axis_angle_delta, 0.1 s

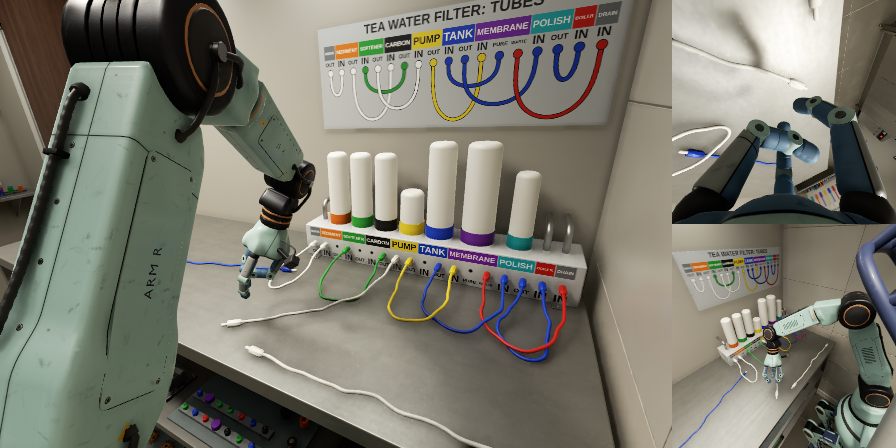R 364 222 75, -26 32 -91, -59 69 41, 31, tips 0 29 102, 18 10 147, -19 11 147. Base. Camera -52 -248 430, 80 49 -35, 50 -86 -6

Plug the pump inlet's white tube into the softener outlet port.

position: -2.5 2.0 -1.0; rotation: -0.04 0.00 1.00 7.2; gripper: 3.2; thumb: 0.0 0.0 0.1; index: 0.0 0.0 0.0; middle: 0.0 0.0 0.0
base: 0.0 0.0 0.0
